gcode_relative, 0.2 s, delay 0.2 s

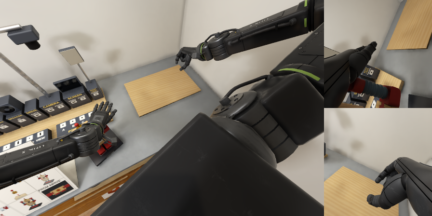R 402 -441 1135, 26 28 -92, 93 -31 17, 17, tips 12 19 104, 12 60 105, 6 37 62, -8 33 55, -18 33 50. L 464 -47 1005, 34 1 -94, -66 71 -23, 25, tips 47 -87 62, 23 -121 81, 4 -129 85, -15 -122 82, -34 -104 71. Base. Head -43 57. Camera 101 -51 1530, 39 -37 -84, -68 -73 0

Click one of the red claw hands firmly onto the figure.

T1 G91 G1 X0.0 Y0.0 Z0.0 A0.0 B0.0 C0.0 S16.7
T2 G91 G1 X0.4 Y-2.1 Z6.9 A0.0 B0.0 C0.0 S24.6
